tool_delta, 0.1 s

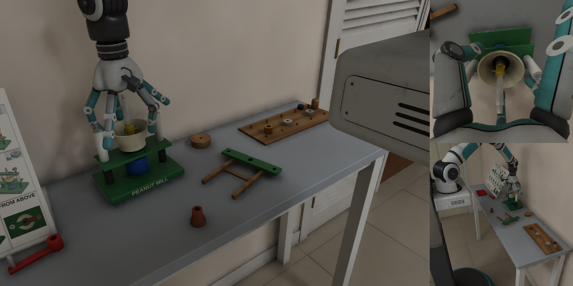R -207 286 606, 0 100 0, -93 0 36, 104, tips 0 -60 147, 113 -37 129, 35 48 147, -35 49 146, -113 -36 129. Base. Camera 1288, -2 49 87, 100 4 0

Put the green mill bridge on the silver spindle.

R500500458500500500501t500501500i499500500m500500500r500500500l501500500 B500500500
